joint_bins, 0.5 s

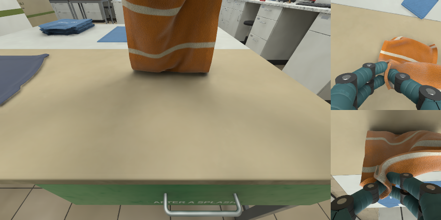R joints 105 48 -76 87 78 -80 -27, 601 -96 503, 50 0 -86, -1 100 0, 0, tips 0 -7 145, 12 9 146, -12 9 146. L joints 113 51 -89 89 -95 71 -20, 598 108 503, 51 -1 -86, 8 -100 6, 0, tips 0 10 147, 12 -5 148, -12 -8 149. Torso joints 486. Base. Head 0 43. Camera 191 0 439, 73 0 -68, 0 -100 0

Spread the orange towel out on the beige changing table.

116 132 129 150 140 120 141 0 128 128 128 128 128 128 128 128 128 119 132 127 149 141 134 138 0 128 128 128 128 128 128 128 128 128 128 128 128 128 128 128
